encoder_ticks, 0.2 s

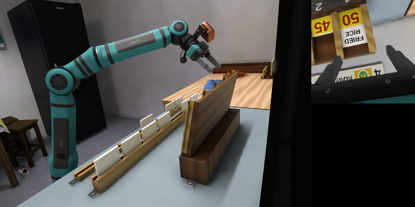R joints -48 7 73 -32 67 47, 653 506 263, 70 7 -71, -9 100 0, 96. Camera 980 -239 373, -65 70 -30, 76 65 -11
1496,2132,2873,1688,2813,2580,96

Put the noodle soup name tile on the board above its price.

1417,2103,2955,1590,2782,2705,96
